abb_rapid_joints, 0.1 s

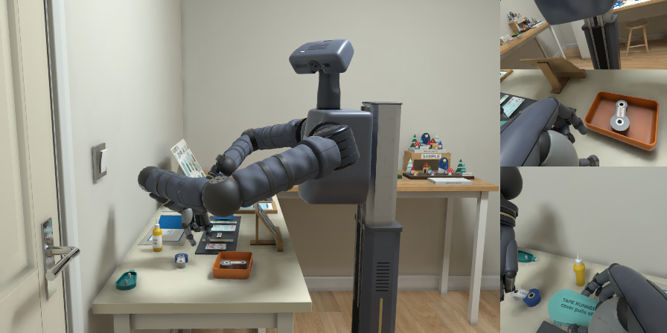R joints 76 53 -98 127 -149 41 -73, 466 -49 96, -3 61 -79, 100 6 0, 24, tips 15 21 124, 15 74 125, 6 45 63, -10 42 56, -22 42 51. L joints 71 29 -77 82 113 -105 -77, 430 132 80, -22 25 -94, 77 64 -1, 19, tips 15 -23 124, 16 -70 126, 6 -43 74, -10 -40 66, -22 -39 59. Torso joints 674. Base. Camera 299 1406 500, -1 -99 -16, -100 1 0
T_ROB_R: MoveAbsJ [76.1,53.2,-98.2,126.9,-148.9,41.4,-72.9], vmax, fine, tool0;
T_ROB_R: g_MoveTo 23.6;
T_ROB_R: Set_thumb [15.1,20.9,124.2];
T_ROB_R: Set_index [15.1,74.2,125.2];
T_ROB_R: Set_middle [6.1,44.7,63.0];
T_ROB_R: Set_ring [-10.4,42.0,56.1];
T_ROB_R: Set_little [-22.0,42.1,50.9];
T_ROB_L: MoveAbsJ [70.6,29.1,-77.3,82.1,112.6,-105.4,-76.9], vmax, fine, tool0;
T_ROB_L: g_MoveTo 19.0;
T_ROB_L: Set_thumb [15.1,-22.8,124.4];
T_ROB_L: Set_index [15.5,-70.4,125.6];
T_ROB_L: Set_middle [5.8,-43.2,74.0];
T_ROB_L: Set_ring [-9.7,-40.0,66.1];
T_ROB_L: Set_little [-21.7,-39.0,59.1];
Set_torso [674.4];
Set_base [0.0,0.0,0.0];

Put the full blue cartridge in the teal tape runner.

T_ROB_R: MoveAbsJ [76.1,53.2,-98.2,126.9,-148.8,41.4,-72.9], vmax, fine, tool0;
T_ROB_R: g_MoveTo 8.2;
T_ROB_R: Set_thumb [19.2,61.4,108.3];
T_ROB_R: Set_index [21.2,33.3,108.3];
T_ROB_R: Set_middle [6.1,44.8,62.9];
T_ROB_R: Set_ring [-10.7,42.3,56.0];
T_ROB_R: Set_little [-21.4,41.3,51.5];
T_ROB_L: MoveAbsJ [76.0,25.3,-85.0,76.9,114.7,-106.0,-87.6], vmax, fine, tool0;
T_ROB_L: g_MoveTo 19.1;
T_ROB_L: Set_thumb [15.3,-22.6,124.4];
T_ROB_L: Set_index [15.4,-70.4,125.5];
T_ROB_L: Set_middle [6.2,-43.5,73.6];
T_ROB_L: Set_ring [-9.7,-40.0,65.8];
T_ROB_L: Set_little [-21.4,-39.1,58.7];
